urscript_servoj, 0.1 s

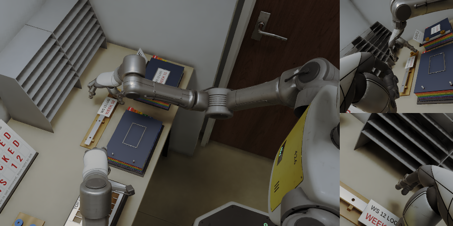R joints 35 13 -14 86 9 -81 22, 747 -213 73, 0 0 -100, 100 1 0, 104, tips 9 -9 133, 25 112 135, 7 110 135, -11 43 71. L joints 82 62 -110 106 -12 -1 98, 618 90 161, 13 -23 -96, -49 83 -27, 0, tips 25 -68 94, 24 -58 110, 6 -43 69, -11 -41 63. Torso joints 776. Base. Camera 346 483 1128, 12 -56 -82, -95 -31 8
servoj([0.6101, 0.2243, -0.2376, 1.5078, 0.1499, -1.4057, 0.3911]) # right
rq_move(0) # right
set_thumb([0.009, -0.009, 0.133]) # right
set_index([0.025, 0.112, 0.135]) # right
set_middle([0.007, 0.110, 0.135]) # right
set_ring([-0.011, 0.043, 0.071]) # right
servoj([1.4348, 1.0793, -1.9113, 1.8554, -0.2102, -0.0141, 1.7179]) # left
rq_move(255) # left
set_thumb([0.025, -0.068, 0.094]) # left
set_index([0.024, -0.058, 0.110]) # left
set_middle([0.006, -0.043, 0.069]) # left
set_ring([-0.011, -0.041, 0.063]) # left
set_torso([0.776])
set_base([0.000, 0.000, 0.0000])

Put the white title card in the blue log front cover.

servoj([0.6089, 0.2239, -0.2382, 1.5038, 0.1495, -1.4009, 0.3909]) # right
set_thumb([0.009, -0.007, 0.133]) # right
set_index([0.026, 0.109, 0.135]) # right
set_middle([0.007, 0.109, 0.135]) # right
set_ring([-0.011, 0.043, 0.072]) # right
set_thumb([0.024, -0.066, 0.101]) # left
set_index([0.023, -0.050, 0.075]) # left
